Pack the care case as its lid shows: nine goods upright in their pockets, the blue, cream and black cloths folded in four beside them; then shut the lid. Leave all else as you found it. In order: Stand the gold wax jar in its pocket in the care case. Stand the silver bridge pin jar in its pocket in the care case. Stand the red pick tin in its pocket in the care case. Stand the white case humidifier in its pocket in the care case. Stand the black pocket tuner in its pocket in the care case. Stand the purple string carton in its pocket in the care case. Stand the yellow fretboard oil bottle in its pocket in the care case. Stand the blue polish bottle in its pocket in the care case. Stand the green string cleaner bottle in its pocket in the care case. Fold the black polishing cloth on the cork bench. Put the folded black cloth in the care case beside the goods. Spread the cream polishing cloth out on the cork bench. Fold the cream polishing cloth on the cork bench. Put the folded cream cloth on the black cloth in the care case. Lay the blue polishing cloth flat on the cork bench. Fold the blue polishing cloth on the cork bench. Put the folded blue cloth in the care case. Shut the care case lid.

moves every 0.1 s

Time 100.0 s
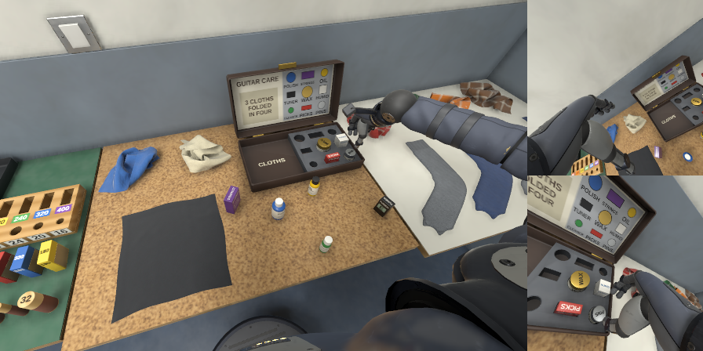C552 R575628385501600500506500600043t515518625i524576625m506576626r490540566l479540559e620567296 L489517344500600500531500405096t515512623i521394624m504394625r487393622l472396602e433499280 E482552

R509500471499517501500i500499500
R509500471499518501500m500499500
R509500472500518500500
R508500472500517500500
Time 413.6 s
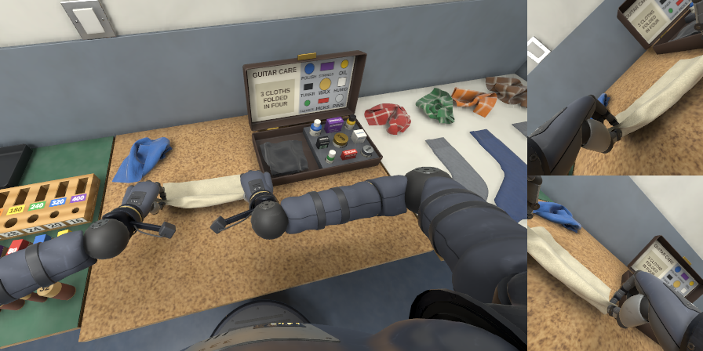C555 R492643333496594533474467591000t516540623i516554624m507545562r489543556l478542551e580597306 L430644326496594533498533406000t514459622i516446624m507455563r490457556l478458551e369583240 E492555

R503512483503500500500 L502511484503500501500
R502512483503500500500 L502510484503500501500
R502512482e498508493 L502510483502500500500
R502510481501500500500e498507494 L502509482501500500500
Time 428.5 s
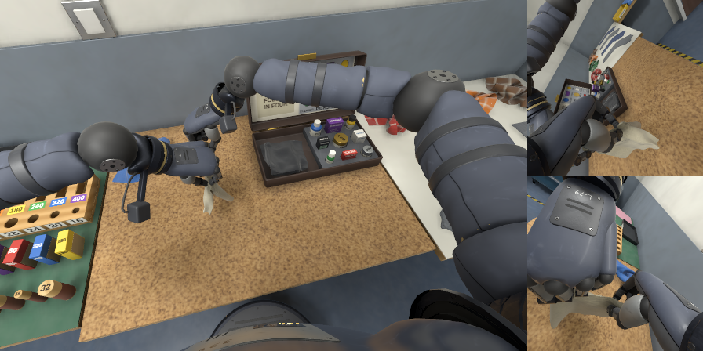C555 R466610346500600500400500505000t516539623i517555624m507545563r489543556l478542551e566558324 L470610322497597524405504470000t515459623i517444624m507455562r489458556l478458551e375566270 E492555

R515497519 L515496519
R514497519e505496500 L515496519500499500500
R514497519500499499500e503498500 L515496519
R514496519e505498499 L515496519501499500500
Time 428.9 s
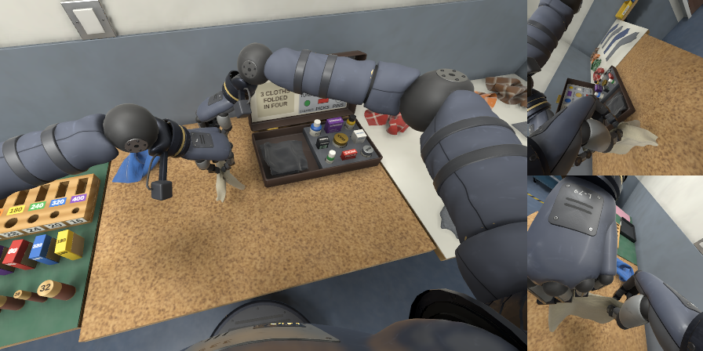C555 R472609355500600500400500504000t516539623i517555624m507545563r489543556l478542551e568558324 L476609331497597524405504469000t515459623i517444624m507455562r489458556l478458551e382566279 E492555

R514497519 L515497519
R514496520 L515497520500499500500
R515496519 L515496520500499500500
R515496519 L514496519500499500500
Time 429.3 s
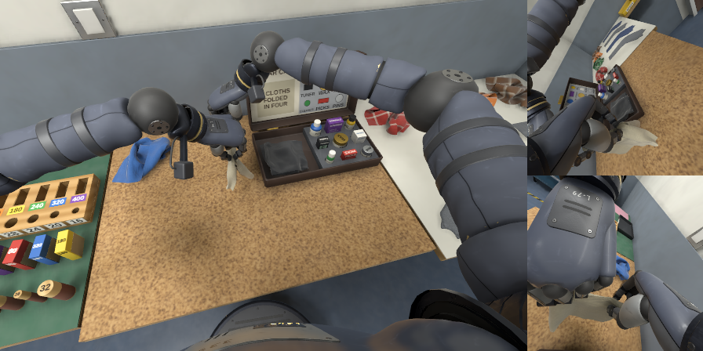C555 R478607363500600500400500504000t516539623i517555624m507545563r489543556l478542551e570558324 L483607339496597524405504468000t515459623i517444624m507455562r489458556l478458551e389566286 E492555

R514497519 L514497519
R514497519 L514497519501499500500
R514497519500499500500 L515496519e518495515
R514497519 L515496519500499500500
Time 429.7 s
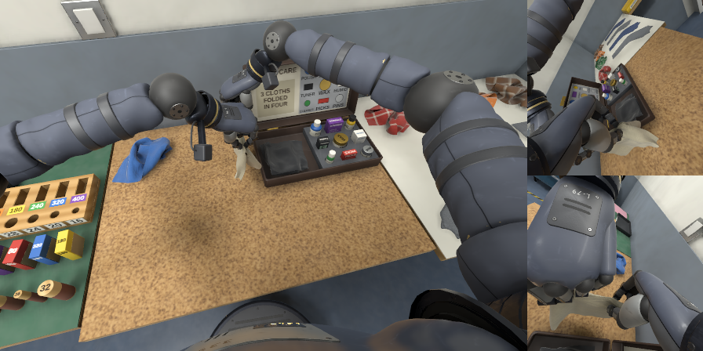C555 R485606371500600500400500503000t516539623i517555624m507545563r489543556l478542551e570559324 L489606347496597524406504467000t515459623i517444624m507455562r489458556l478458551e396566293 E492555

R516497516 L517497517500499500500
R518498514 L519499513
R521499511 L521500510501499500500
R522500509 L522500509
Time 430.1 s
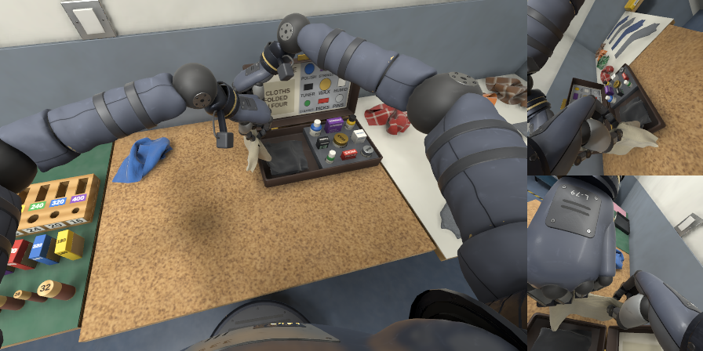C555 R492605377500600500400500503000t516539623i517555624m507545563r489543556l478542551e571559323 L497606353496597524406504466000t515459623i517444624m507455562r489458556l478458551e404565298 E492555

R523501508 L523500508500499500500
R523501508e511497498 L524500508500499500500
R523500508 L524501508
R523500508 L523500508501499500500
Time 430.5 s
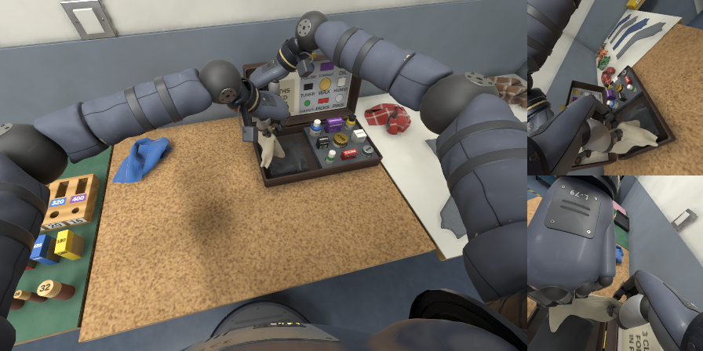C555 R502606380500600500400500503000t516539623i517555624m507545563r489543556l478542551e576558322 L507606357495597523407504465000t515459623i517444624m507455562r489458556l478458551e414565303 E492555

R522500507500499500500 L523500508
R523500508 L523500508500499499500
R522501508 L523500508500499499500
R522501508 L523500508500499500500e524496507
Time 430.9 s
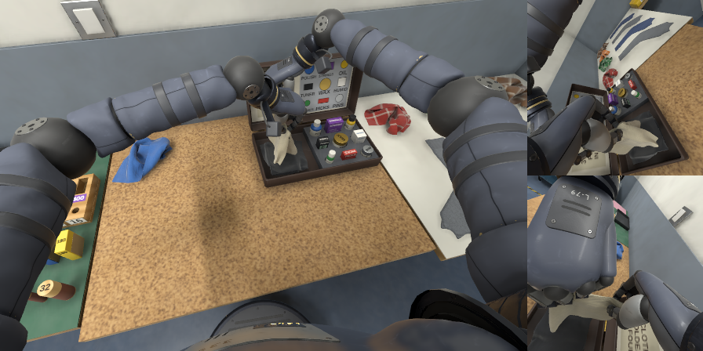C555 R512606383500600500400500503000t516539623i517555624m507545563r489543556l478542551e580559321 L517606360495597523407504463000t515459623i517444624m507455562r489458556l478458551e424565306 E492555

R523500508 L523500508500499500500e524496506
R523500508 L523501508e524498505
R521504507 L521504507501499500500
R519508506 L519507506
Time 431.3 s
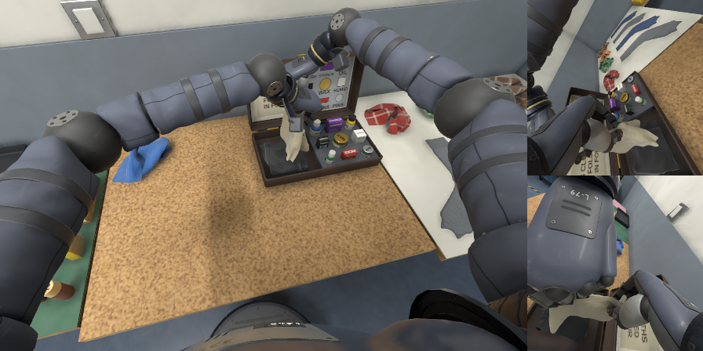C555 R521607387500600500400500503000t516539623i517555624m507545563r489543556l478542551e582559320 L526607363495597524408504462000t515459623i517444624m507455562r489458556l478458551e434564308 E492555

R515513505 L516513504
R513518503 L514518503
R513520503 L513520503
R515517504 L515517504
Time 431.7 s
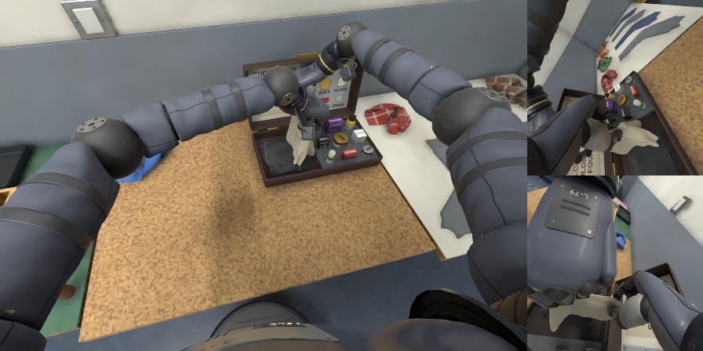C555 R527614388500600500400500503000t516539623i517555624m507545563r489543556l478542551e583563320 L533614365495597524408504462000t515459623i517444624m507455562r489458556l478458551e441567308 E492555

R518513504e502502499 L519513503
R521508504 L521508504
R518504504 L518505503
R513503502 L513503502
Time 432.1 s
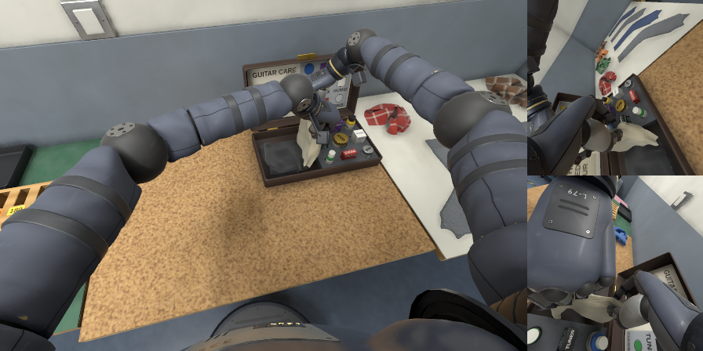C555 R535618390500600500400500503000t516539623i517555624m507545563r489543556l478542551e584564319 L540618367494597524408504462000t515459623i517444624m507455562r489458556l478458551e450569307 E492555

R506501501 L506501502
hold
R500500500
hold
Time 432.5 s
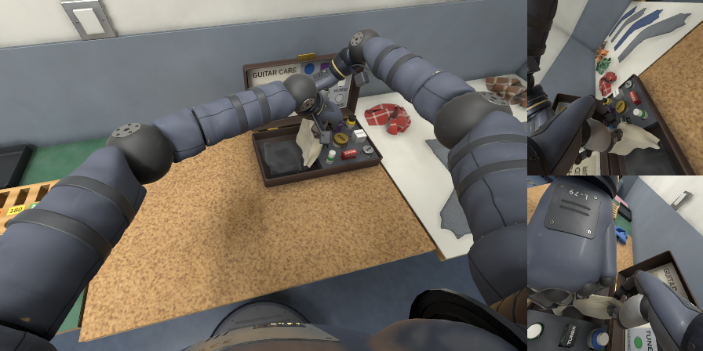C555 R536618390500600500400500503000t516539623i517555624m507545563r489543556l478542551e584564319 L541618367495597524408504462000t515459623i517444624m507455562r489458556l478458551e453569307 E492555

hold
hold
hold
hold
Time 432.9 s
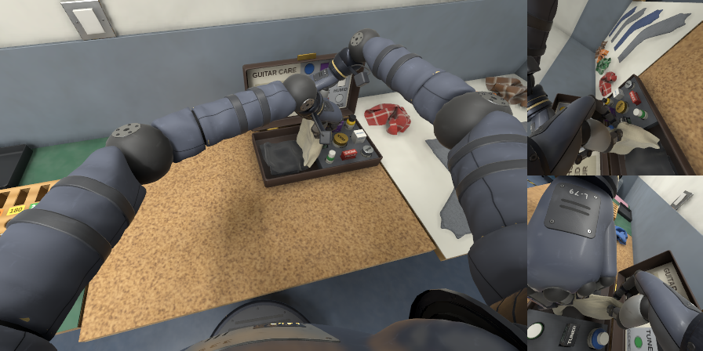C555 R536618390500600500400500503000t516539623i517555624m507545563r489543556l478542551e584564319 L541618367495597524408504462000t515459623i517444624m507455562r489458556l478458551e453569307 E492555

hold
R499503500 L499504499
R498508500 L499508499
R496512499 L496512499500500499500
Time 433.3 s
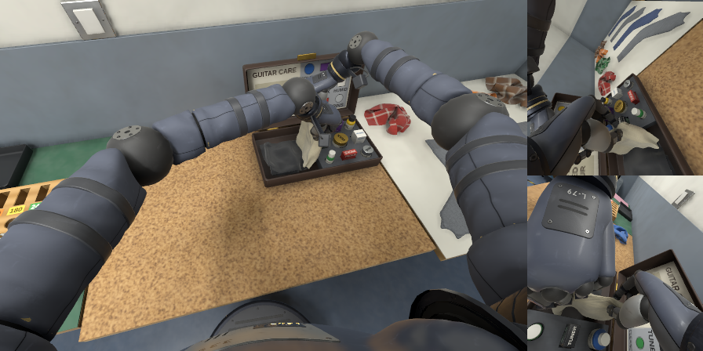C555 R536621390500600500400500503000t516539623i517555624m507545563r489543556l478542551e583565319 L541621367495597524408504462000t515459623i517444624m507455562r489458556l478458551e452570307 E492555

R493514498501500499500 L493513499
R489513497501499498500 L489514498500500498500
R486512496501499497500 L487512496500500497500
R485511497501500497500 L485511496501500496500e478508498
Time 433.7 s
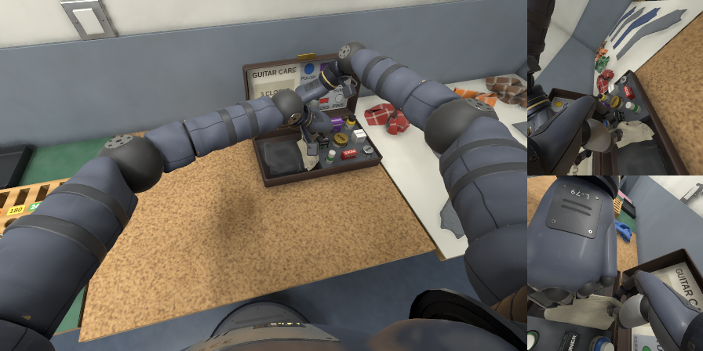C555 R531626389504600501400504502000t516539623i517555624m507545563r489543556l478542551e582567319 L536626366498597524408508462000t515459623i517444624m507455562r489458556l478458551e447575306 E492555

R486511497500500497500 L485511496501500497500
R485511496500500497500t503529486 L485511497501500497500
R485511496501500497500 L486511497
R485510496501500498500i505473485 L485510496500500498500
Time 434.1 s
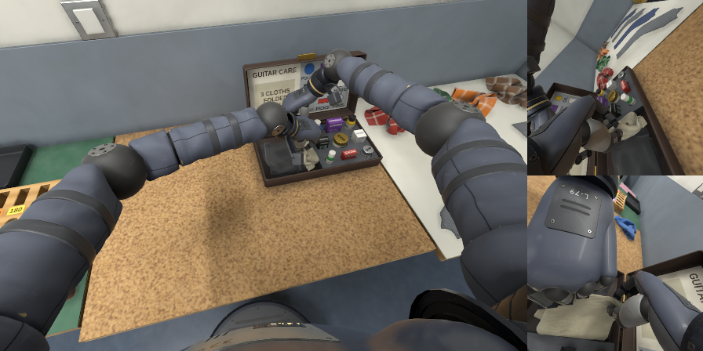C555 R525631388508600502400508502000t516540623i517555624m507545563r489543556l478542551e579569320 L530631364502597525408512462000t515459623i517444624m507455562r489458556l478458551e439578305 E492555

R485509497501500498500i505472485 L485510496500500498500
R485509496501500498500 L485510497500500497500
R485510496501500498500e493500502 L485510496
R485510496500500498500 L484509496501500498500
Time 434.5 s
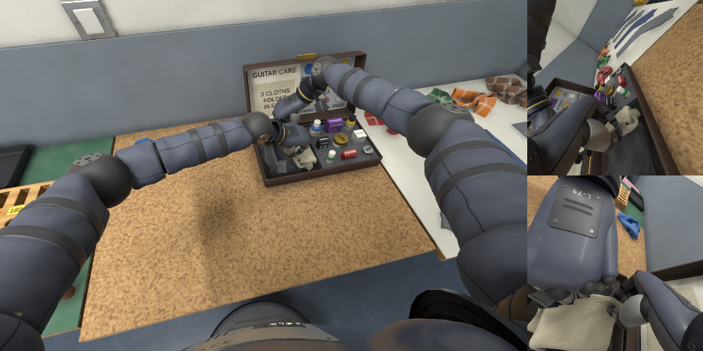C555 R519635386511599503401511502000t516539623i517555624m507545563r489543556l478542551e576570320 L524635363505597526409515462000t515459623i517444624m507455562r489458556l478458551e432582303 E492555

R484509497500500498500t503530485 L485509496501500498500
R484508496501500498500 L484509496500500498500
R484507496501500498500 L483508497500500498500
R484507496501500498500 L484507496500500498500
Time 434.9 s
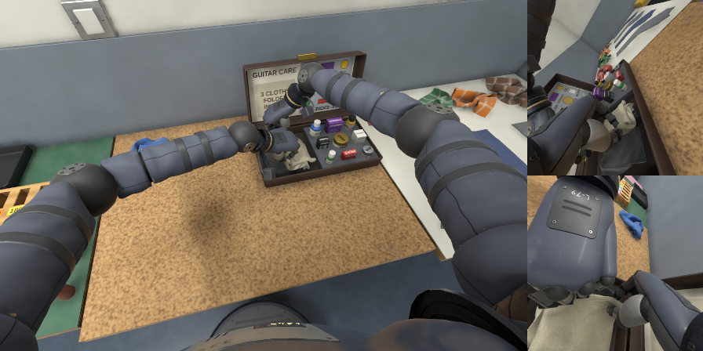C555 R512639385514599503401514502000t516540623i517555624m507545563r489543556l478542551e571571321 L517639361508596526409518462000t515459623i517444624m507455562r489458556l478458551e425585300 E492555

R484508496 L484507496500500498500
R483507496500500499500 L483507496
R484505497 L483506496
R486503497 L487504496e488499496
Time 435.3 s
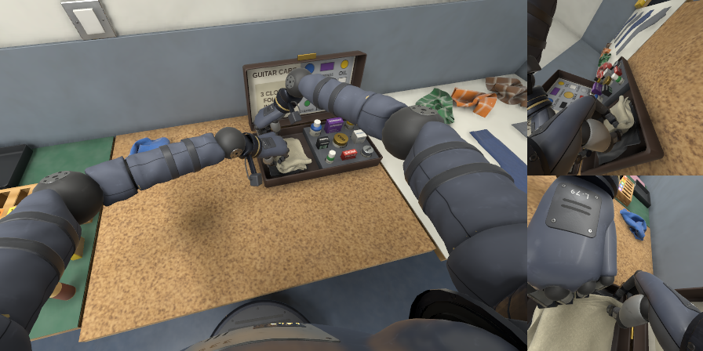C555 R505641383515599503401515502000t516540623i517555624m507545563r489543556l478542551e566573321 L510641360510596526409519462000t515459623i517444624m507455562r489458556l478458551e418586297 E492555

R490503497 L491503498e492498498
L495501499e495499499
Le498500499
hold
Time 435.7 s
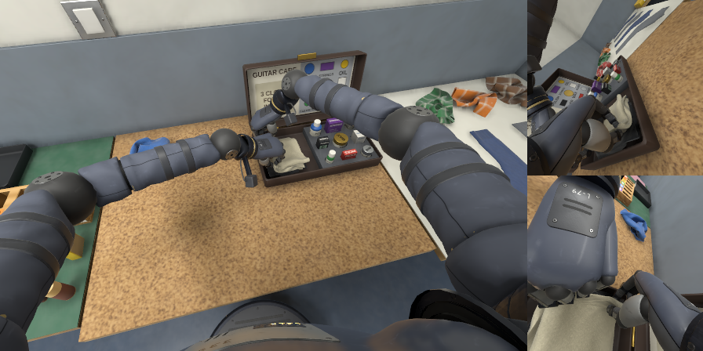C555 R504642383515599503401515502000t516540623i517555624m507545563r489543556l478542551e565573322 L508642359509596526409519462000t515459623i517444624m507455562r489458556l478458551e416586296 E492555

R500499500
Rt503529485 L501500500501500500500r500499500
Rt502522490i504479490m500500502r500499502l500499501 Lt501494498i501507498m500500502r500500502l500501501
Rt500507498i501493498m500499507r501498506l501499503 Lt500502500i499500500m499501507r500501504l501502505
